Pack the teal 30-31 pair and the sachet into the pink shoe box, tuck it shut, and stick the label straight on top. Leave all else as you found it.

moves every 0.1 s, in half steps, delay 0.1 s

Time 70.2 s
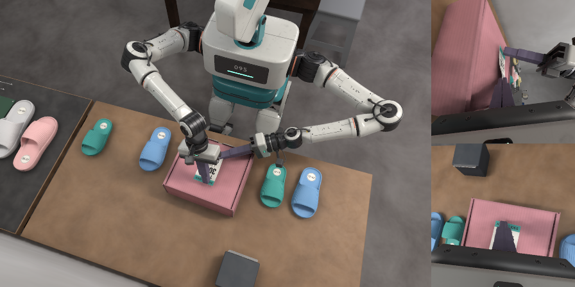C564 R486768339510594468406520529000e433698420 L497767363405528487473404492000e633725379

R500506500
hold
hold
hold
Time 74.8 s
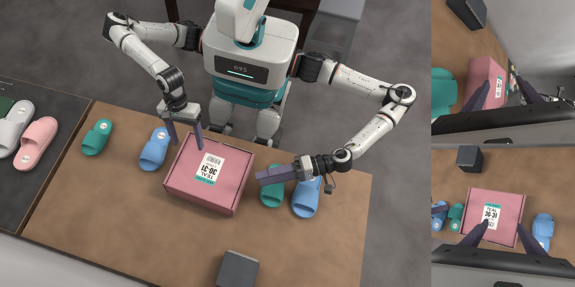C564 R470743364510594468406520529093e416689444 L529752335405528486473404492077e648727396

R469480508
R491494502
R500500500
hold
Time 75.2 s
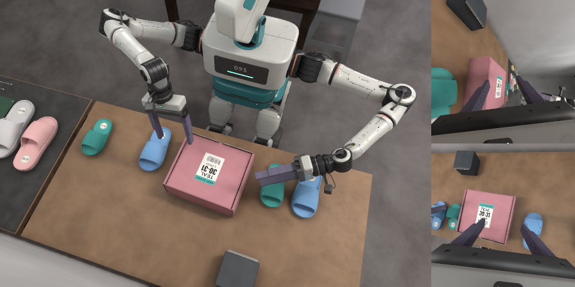C564 R462738366511594467406520529102e413691449 L529752335405528486473404492077e648728396

hold
hold
hold
hold
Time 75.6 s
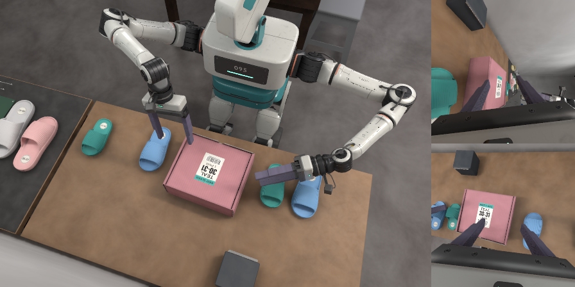C564 R462738367510594467406520529102e413690449 L529752335405528486473404492077e648728396

hold
hold
hold
hold
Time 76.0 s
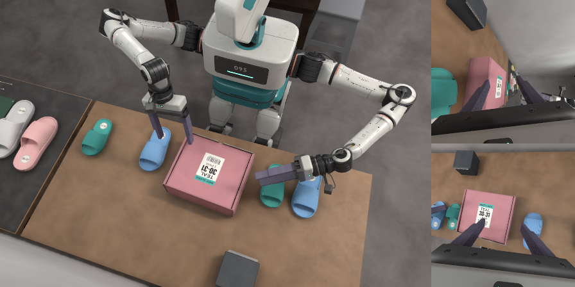C564 R462738367510594467406520529102e413690449 L529752335405528486473404492077e648728396

done
